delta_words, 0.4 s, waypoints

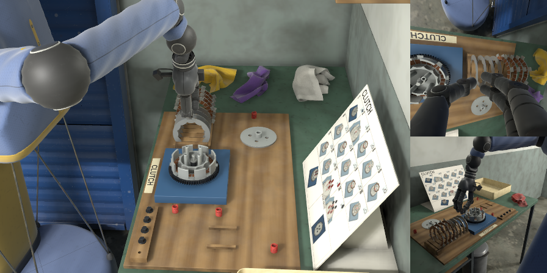R -69 846 1411, 3 95 31, 7 -31 95, 7, tips 0 -16 177, 15 14 178, -15 14 178. Base. Camera 1805, -2 56 83, 100 3 0

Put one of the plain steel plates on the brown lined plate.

R right 1 down 32 away 2 tipaway 0 open 1t500500500i500500500m500500500 B500500500
